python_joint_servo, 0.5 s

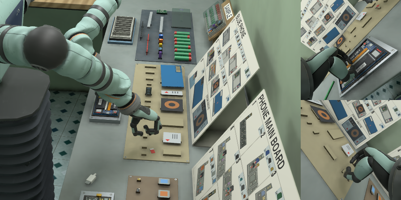R joints 110 66 -123 116 -147 42 -101, 516 -202 39, -1 0 -100, 97 22 -1, 6, tips 14 26 91, 15 53 91, 5 36 63. L joints 100 33 -100 127 80 -101 156, 379 14 28, -5 0 -100, -100 -2 5, 1, tips 15 -30 90, 15 -49 92, 5 -37 57. Torso joints 228. Base. Camera 530 -1356 853, -1 86 -52, 100 4 5
right.servo_j([1.917, 1.157, -2.146, 2.023, -2.571, 0.727, -1.767])
right.gripper.move(0.006)
right.move_thumb(0.014, 0.026, 0.091)
right.move_index(0.015, 0.053, 0.091)
right.move_middle(0.005, 0.036, 0.063)
left.servo_j([1.754, 0.577, -1.737, 2.219, 1.399, -1.767, 2.727])
left.gripper.move(0.001)
left.move_thumb(0.015, -0.030, 0.090)
left.move_index(0.015, -0.049, 0.092)
left.move_middle(0.005, -0.037, 0.057)
torso.move(0.228)
base.move(0.000, 0.000, 0.000)

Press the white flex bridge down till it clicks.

right.servo_j([1.835, 1.169, -2.138, 1.879, -2.459, 0.508, -1.930])
right.move_thumb(0.014, 0.027, 0.090)
right.move_index(0.015, 0.052, 0.091)
right.move_middle(0.005, 0.037, 0.063)
left.servo_j([1.787, 0.515, -1.733, 2.186, 1.435, -1.765, 2.744])
left.gripper.move(0.000)
left.move_middle(0.005, -0.036, 0.062)
torso.move(0.229)
